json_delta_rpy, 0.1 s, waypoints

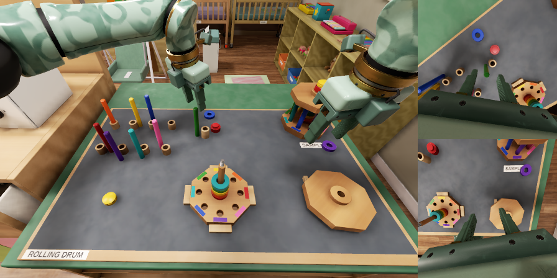R 447 -226 190, 14 3 -99, 21 -98 0, 51. L 620 37 144, 11 -13 -99, -75 -66 1, 44. Base. Head 0 46. Camera 197 0 439, 69 0 -73, 0 -100 0

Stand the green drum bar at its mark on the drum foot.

{"right": {"position": {"x": -0.1, "y": 0.8, "z": 0.5}}, "left": {"position": {"x": 0.8, "y": 0.7, "z": -1.8}, "rotation": {"roll": 0.1, "pitch": -0.4, "yaw": 0.0}}, "base": {"forward": -0.1, "left": 0.0, "turn_left": 0.0}, "head": {"pan": 0.6, "tilt": 0.1}}
